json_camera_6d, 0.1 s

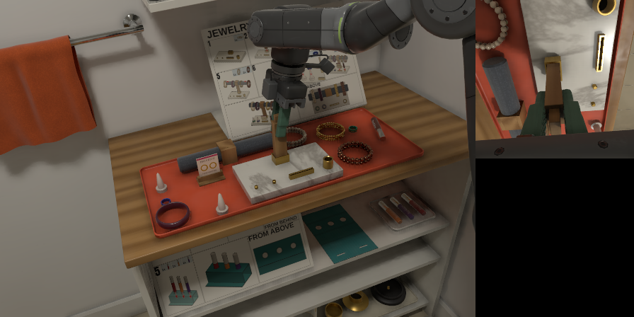R 90 -66 893, -8 85 51, 32 51 -80, 17. Base. Camera 569, -11 -82 -56
{"arm": {"position": [0.090, -0.066, 0.893], "rotation": [0.943, -0.098, 0.318, 0.322, 0.510, -0.798], "gripper": 0.017}, "base": [0.000, 0.000, 0.000]}

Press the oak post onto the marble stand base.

{"arm": {"position": [0.091, -0.063, 0.895], "rotation": [0.943, -0.102, 0.316, 0.322, 0.509, -0.798], "gripper": 0.009}, "base": [0.000, 0.000, 0.000]}
